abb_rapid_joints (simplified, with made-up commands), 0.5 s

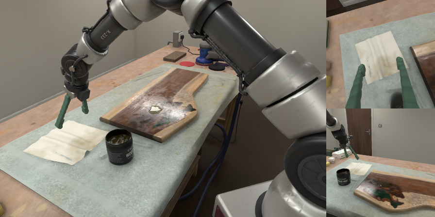R joints 64 50 22 83 142 -27 28, 488 -555 1063, 27 -34 -90, -76 -65 2, 96. Torso joints 340. Camera 357 152 1483, -25 -82 -51, -96 28 1
MoveAbsJ [63.7,50.5,22.5,82.9,141.5,-26.8,27.8], v10, fine, tool0;
g_MoveTo 96.0;
Set_torso [340.3];

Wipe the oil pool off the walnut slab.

MoveAbsJ [65.1,56.2,27.1,76.0,140.3,-32.8,26.8], v80, fine, tool0;
